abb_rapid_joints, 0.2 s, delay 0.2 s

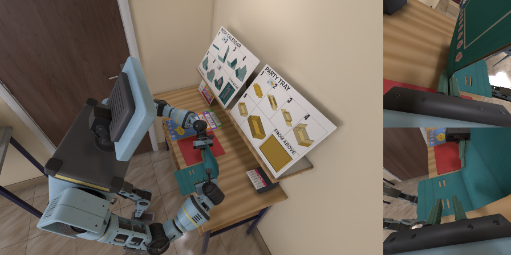R joints 69 1 -38 79 71 -95 116, 477 75 76, -30 65 -69, 91 41 0, 25. L joints 51 54 -34 102 -82 58 -41, 495 224 50, 21 -76 -62, -88 -42 21, 2. Torso joints 395. Base. Camera 473 -458 1106, -6 66 -75, 100 9 0
T_ROB_R: MoveAbsJ [69.1,1.1,-37.6,79.5,70.6,-94.5,116.0], vmax, fine, tool0;
T_ROB_R: g_MoveTo 25.3;
T_ROB_L: MoveAbsJ [51.0,53.9,-33.6,102.4,-82.0,58.0,-41.0], vmax, fine, tool0;
T_ROB_L: g_MoveTo 2.0;
Set_torso [395.1];
Set_base [0.0,0.0,0.0];

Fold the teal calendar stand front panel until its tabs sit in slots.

T_ROB_R: MoveAbsJ [76.1,2.5,-32.2,75.7,76.6,-100.5,116.1], vmax, fine, tool0;
T_ROB_R: g_MoveTo 8.3;
T_ROB_L: MoveAbsJ [48.1,56.0,-33.6,107.8,-88.6,52.1,-40.9], vmax, fine, tool0;
T_ROB_L: g_MoveTo 0.3;
